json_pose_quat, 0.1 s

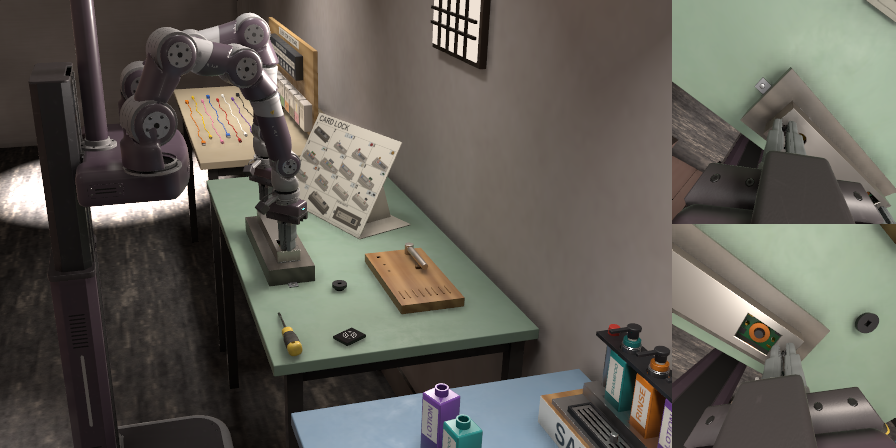R 385 -91 91, 2 4 -100, 73 -68 -1, 8. L 383 195 92, -1 0 -100, 59 -81 -1, 8. Base. Camera 18 -2016 938, 23 90 -38, 97 -25 0
{"right": {"position": [0.385, -0.091, 0.091], "rotation": [0.014, -0.918, -0.397, -0.015], "gripper": 0.008}, "left": {"position": [0.383, 0.195, 0.092], "rotation": [0.002, -0.951, -0.308, 0.004], "gripper": 0.008}, "base": [0.000, 0.000, 0.000]}

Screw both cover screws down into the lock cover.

{"right": {"position": [0.383, -0.091, 0.090], "rotation": [0.017, -0.989, -0.145, -0.007], "gripper": 0.007}, "left": {"position": [0.384, 0.195, 0.092], "rotation": [-0.001, -0.998, -0.056, 0.002], "gripper": 0.007}}
